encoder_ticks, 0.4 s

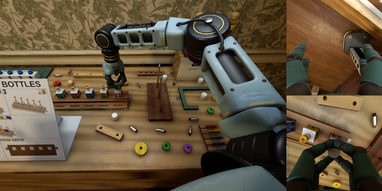R joints 107 27 -114 73 110 -79 139, 567 -160 105, 0 1 -100, -15 -99 -1, 0, tips 19 -5 130, 19 5 131, -19 5 131, -19 -6 131. L joints 31 116 -13 119 -61 96 -69, 328 404 242, 0 0 -100, 0 -100 0, 112, tips 19 66 131, 19 -66 131, -19 -66 131, -19 66 131. Torso joints 679. Base. Head -30 48. Camera 121 -39 518, 58 -34 -74, -51 -86 0
3268,2355,747,2874,3297,1148,3632,0,19,-5,130,19,5,131,-19,5,131,-19,-6,131,2402,3364,1896,3403,1353,3138,1259,112,19,66,131,19,-66,131,-19,-66,131,-19,66,131,679,0,0,2048,1702,2589

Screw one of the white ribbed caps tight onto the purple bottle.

3272,2353,740,2874,3302,1150,3793,4,19,-13,131,19,13,131,-19,14,131,-19,-13,131,2402,3364,1895,3403,1353,3138,1259,112,19,66,131,19,-66,131,-19,-66,131,-19,66,131,679,0,0,2048,1702,2589
